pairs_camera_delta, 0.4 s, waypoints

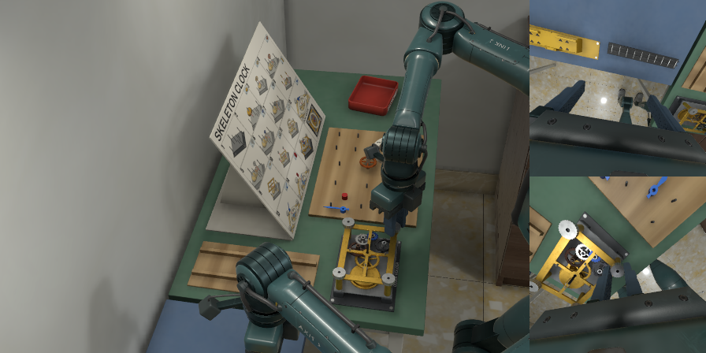R 258 96 1440, 6 73 68, 72 -51 48, 22. L 13 279 1123, 6 73 68, 22 -67 70, 110. Base. Camera 1139, -7 -73 -68

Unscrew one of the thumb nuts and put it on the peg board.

R: position x=+0 y=-1 z=+1 rotation rx=-3.5 ry=-40.7 rz=-38.3 grip=-22 | L: position x=+0 y=+0 z=+0 | base forward=+0 left=+0 turn_left=+0.0
